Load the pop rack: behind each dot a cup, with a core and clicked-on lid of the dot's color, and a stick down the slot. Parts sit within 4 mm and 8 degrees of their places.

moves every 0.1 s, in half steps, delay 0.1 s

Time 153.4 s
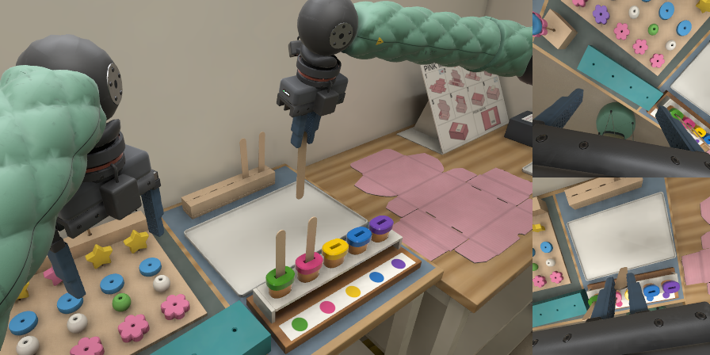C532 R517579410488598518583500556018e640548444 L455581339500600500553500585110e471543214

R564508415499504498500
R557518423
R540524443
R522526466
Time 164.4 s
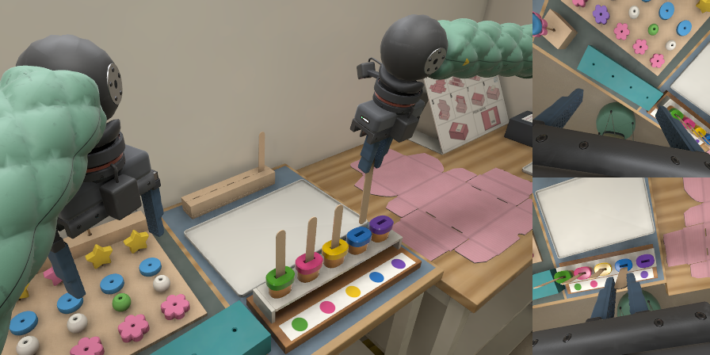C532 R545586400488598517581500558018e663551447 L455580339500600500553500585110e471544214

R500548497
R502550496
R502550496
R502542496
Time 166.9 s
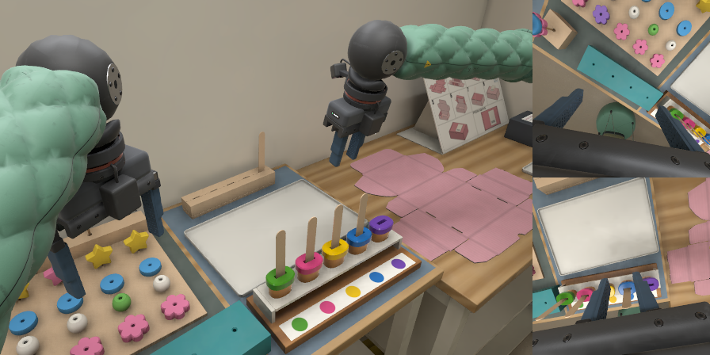C532 R534589417488598517581500559035e660552447 L455581339500600500553500585110e471544214

R442496590501498502500
R443500592
R442504593
R442506590
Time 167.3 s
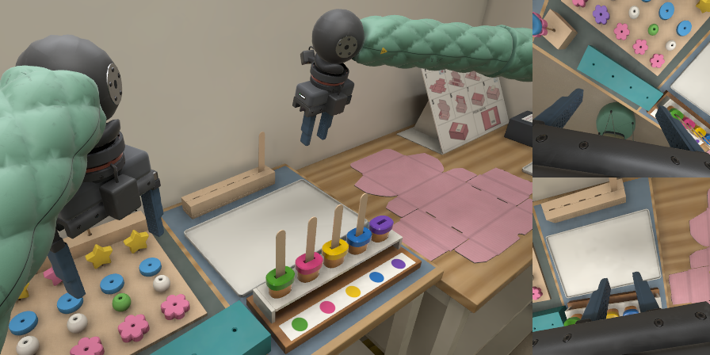C532 R522589437487598516580500559035e654552446 L455581339500600500553500585110e471544214

R441510588502498499500
R442512590
R442516590e423504483
R444520589e420506479
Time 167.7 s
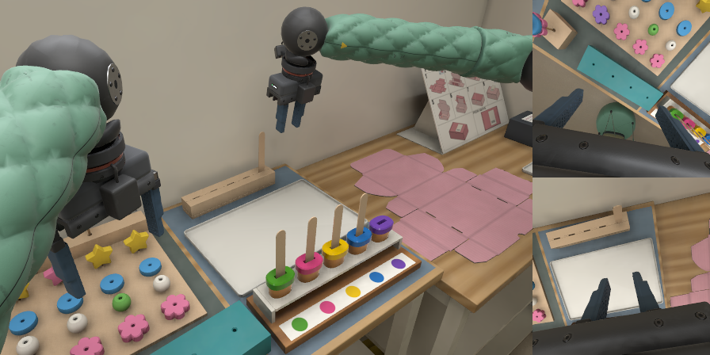C532 R510591456488598516580500560035e643553444 L455581339500600500553500585110e471544214

R447524586502498503500e419512478
R448532581
R460538564
R474538539
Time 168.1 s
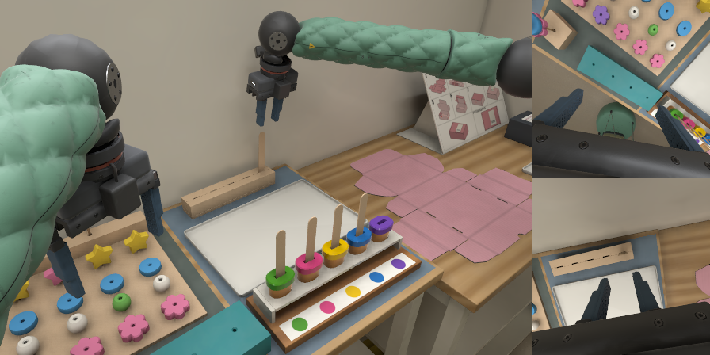C532 R498597475487598516579501561035e631553441 L455580339500600500553500585110e471543214

R487524517
R497510502
hold
hold
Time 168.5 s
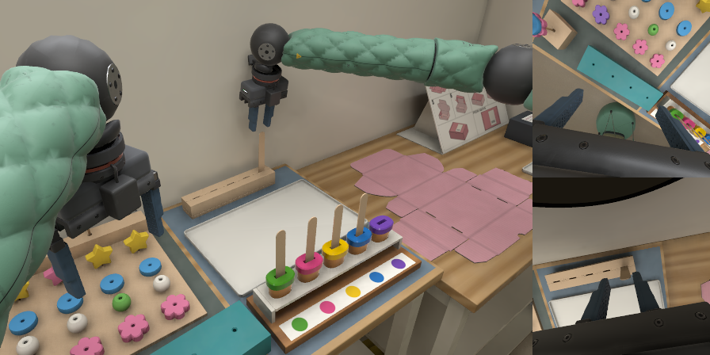C532 R495603481487598516579500561035e626556440 L455581339500600500553500585110e471543214

hold
hold
hold
R499496496
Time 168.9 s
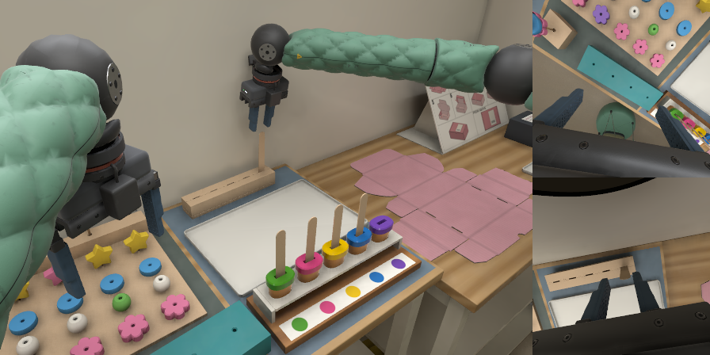C532 R495603481487598517579500561035e626556440 L455581339500600500553500585110e471543214

R499496496
hold
hold
R502504499
R502512499
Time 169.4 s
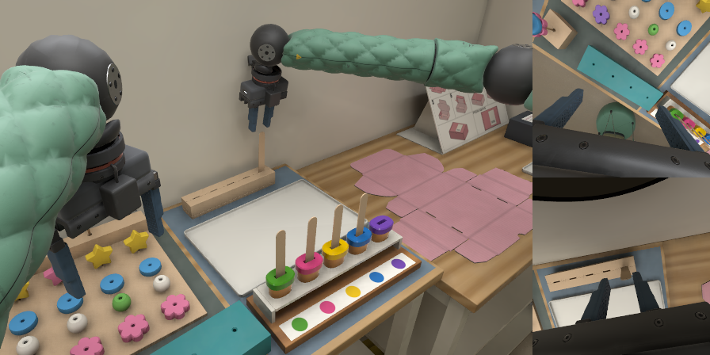C532 R494603481487598517579500561035e626556439 L455581339500600500553500585110e471543214

R500520497
R500526497
R502528496
R502526496
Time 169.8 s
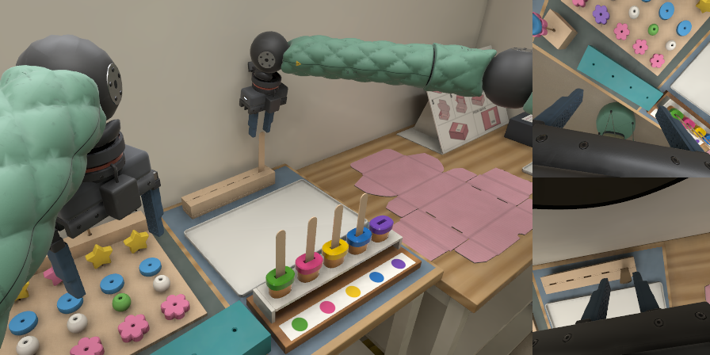C532 R494608481487598517579500561035e626558439 L455581339500600500553500585110e471543214

R500516497
R500504497
hold
R502496496500500500478
